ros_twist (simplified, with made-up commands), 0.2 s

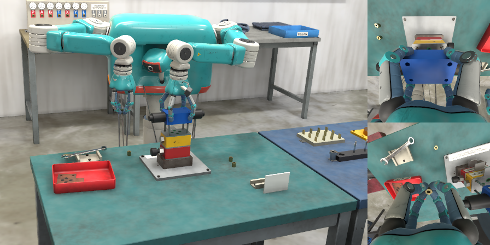R 447 -188 195, -1 -1 -100, 76 66 -1, 7, tips 0 -10 122, 11 0 123, 0 11 123, -12 0 123. L 483 -8 189, -1 0 -100, 83 -55 -1, 76, tips 0 46 122, 46 0 123, 0 -44 123, -44 0 123. Base. Camera 1977 -307 707, -92 20 -34, 19 98 5

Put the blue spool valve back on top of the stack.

right_twist: {linear: {x: 0.000, y: 0.000, z: 0.000}, angular: {x: 0.00, y: 0.00, z: 0.00}}
right_gripper: {position: 0.000}
right_thumb: {thumb_x: 0.000, thumb_y: 0.000, thumb_z: 0.000}
right_index: {index_x: 0.000, index_y: 0.000, index_z: 0.000}
right_middle: {middle_x: 0.000, middle_y: 0.000, middle_z: 0.000}
right_ring: {ring_x: 0.000, ring_y: 0.000, ring_z: 0.000}
left_twist: {linear: {x: 0.001, y: 0.001, z: -0.002}, angular: {x: 0.00, y: 0.00, z: 0.00}}
left_gripper: {position: 0.061}
left_thumb: {thumb_x: 0.000, thumb_y: 0.000, thumb_z: 0.000}
left_index: {index_x: 0.000, index_y: -0.005, index_z: 0.000}
left_middle: {middle_x: 0.000, middle_y: 0.000, middle_z: 0.000}
left_ring: {ring_x: 0.000, ring_y: -0.005, ring_z: 0.000}
cmd_vel: {linear: {x: 0.000, y: 0.000}, angular: {z: 0.00}}
